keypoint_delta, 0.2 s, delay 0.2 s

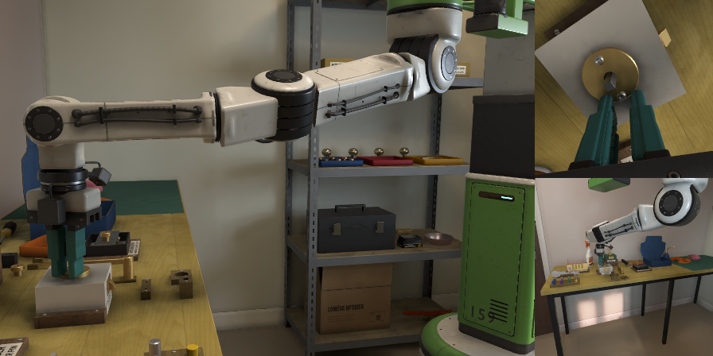R -306 239 723, 0 100 0, 99 0 -13, 17. Base. Camera 318, 0 13 99, 100 -1 0

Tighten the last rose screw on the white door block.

R524498496 B500500500
